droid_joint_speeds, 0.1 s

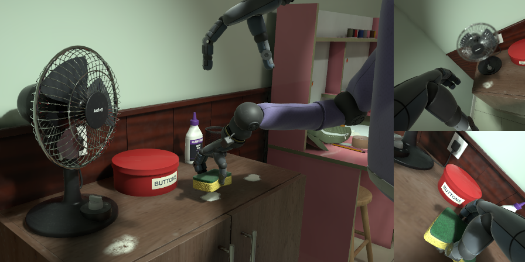R joints 13 33 -18 93 1 -75 65, 476 -403 858, -1 1 -100, 72 -70 -1, 45, tips 16 7 106, 26 67 107, 7 67 107. L joints 95 0 -83 91 -124 96 -93, 470 -80 1184, 0 0 -100, -100 0 0, 83, tips 17 11 104, 26 -92 107, 7 -92 107. Torso joints 453. Camera 573 556 1225, -6 -97 -24, -100 5 2

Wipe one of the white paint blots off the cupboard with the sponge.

[-0.01, 0.00, 0.00, -0.01, 0.00, 0.01, 0.00, 0.65, 0.010, 0.018, 0.000, 0.000, -0.010, 0.000, 0.000, 0.000, 0.000, 0.00, 0.00, 0.00, 0.00, 0.00, 0.00, 0.00, 0.00, 0.000, 0.000, 0.000, 0.000, 0.000, 0.000, 0.000, 0.000, 0.000, 0.000]
